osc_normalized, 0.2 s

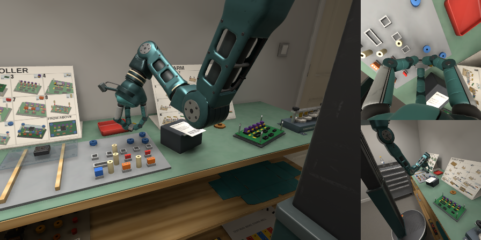R 469 156 100, 24 5 -97, 46 -88 7, 16, tips 0 -15 150, 11 6 149, -18 11 153. Base. Camera -167 290 365, 83 -43 -36, -45 -89 3

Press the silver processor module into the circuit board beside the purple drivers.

[0.244, -0.291, 0.055, -0.150, -0.436, 0.342, 1.00, -0.006, 0.002, 0.001, 0.000, 0.000, 0.000, -0.010, 0.003, 0.009, 0.000, 0.000, 0.000]
